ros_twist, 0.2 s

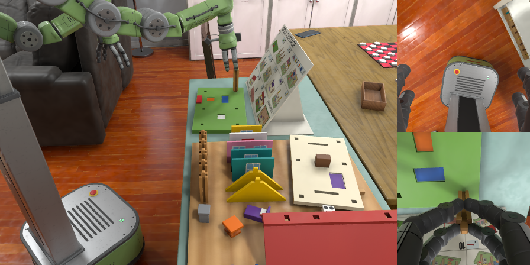R 690 -318 130, 10 -11 -99, 75 66 0, 0, tips 18 -6 146, 18 7 146, -18 13 147, -18 -12 147. L 400 125 128, 0 0 -100, 17 -98 0, 126, tips 18 74 147, 18 -74 147, -18 -74 147, -18 74 147. Base. Camera -278 -1128 679, 56 60 -57, 71 -71 -4

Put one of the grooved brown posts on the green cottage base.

right_twist: {linear: {x: -0.006, y: 0.004, z: -0.031}, angular: {x: 0.00, y: 0.00, z: 0.00}}
right_gripper: {position: 0.000}
right_thumb: {thumb_x: 0.000, thumb_y: 0.000, thumb_z: 0.000}
right_index: {index_x: 0.000, index_y: 0.000, index_z: 0.000}
right_middle: {middle_x: 0.000, middle_y: 0.000, middle_z: 0.000}
right_ring: {ring_x: 0.000, ring_y: 0.000, ring_z: 0.000}
left_twist: {linear: {x: -0.001, y: 0.002, z: 0.000}, angular: {x: 0.00, y: 0.00, z: 0.00}}
left_gripper: {position: 0.126}
left_thumb: {thumb_x: 0.000, thumb_y: 0.000, thumb_z: 0.000}
left_index: {index_x: 0.000, index_y: 0.000, index_z: 0.000}
left_middle: {middle_x: 0.000, middle_y: 0.000, middle_z: 0.000}
left_ring: {ring_x: 0.000, ring_y: 0.000, ring_z: 0.000}
cmd_vel: {linear: {x: 0.000, y: 0.000}, angular: {z: 0.00}}
